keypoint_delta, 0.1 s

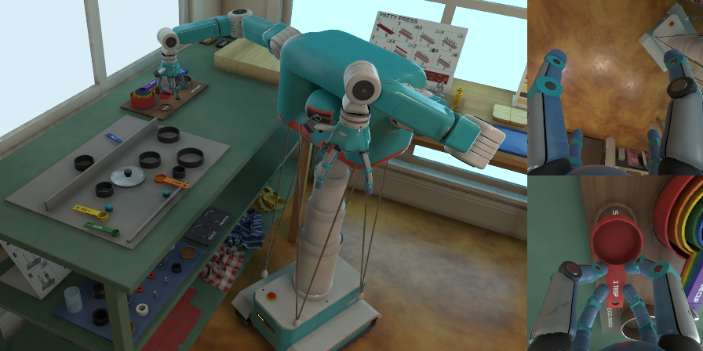R -299 913 1820, 2 100 4, -35 -3 94, 27, tips 0 -20 123, 23 0 123, 0 21 122, -19 0 121. L 219 620 893, 0 100 -1, -63 0 77, 126, tips 0 73 123, 73 0 123, 0 -73 123, -73 0 123. Base. Camera 987, 4 58 81, 100 -7 0

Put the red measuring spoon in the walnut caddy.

R500501497496500518505500490t500510496i487500495m501492497r509500496 L500500500 B500500500
